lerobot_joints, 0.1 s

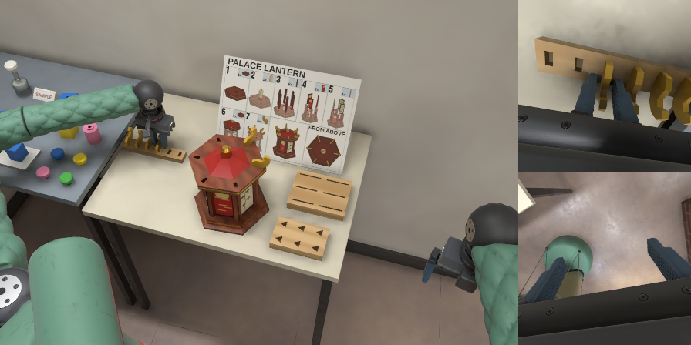R joints 15 113 6 118 120 -97 28, 510 -537 340, 0 0 -100, 0 -100 0, 110. L joints 87 64 -88 106 89 -90 -126, 740 407 34, 0 1 -100, -21 98 1, 22. Torso joints 465. Base. Camera -48 -439 1236, 54 33 -78, 50 -87 -2
{"right_j1.pos": 14.6, "right_j2.pos": 112.6, "right_j3.pos": 6.1, "right_j4.pos": 117.9, "right_j5.pos": 119.6, "right_j6.pos": -97.3, "right_j7.pos": 28.2, "right_grip.pos": 100, "left_j1.pos": 87.4, "left_j2.pos": 64.2, "left_j3.pos": -87.6, "left_j4.pos": 106.3, "left_j5.pos": 88.6, "left_j6.pos": -90.5, "left_j7.pos": -125.9, "left_grip.pos": 20, "t1.pos": 464.7, "forward.pos": 0.0, "left.pos": 0.0, "turn_left.pos": 0.0}

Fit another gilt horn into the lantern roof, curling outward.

{"right_j1.pos": 14.6, "right_j2.pos": 112.6, "right_j3.pos": 6.1, "right_j4.pos": 117.9, "right_j5.pos": 119.6, "right_j6.pos": -97.3, "right_j7.pos": 28.2, "right_grip.pos": 100, "left_j1.pos": 87.4, "left_j2.pos": 64.4, "left_j3.pos": -87.5, "left_j4.pos": 106.5, "left_j5.pos": 88.4, "left_j6.pos": -90.1, "left_j7.pos": -125.8, "left_grip.pos": 0, "t1.pos": 464.7, "forward.pos": 0.0, "left.pos": 0.0, "turn_left.pos": 0.0}
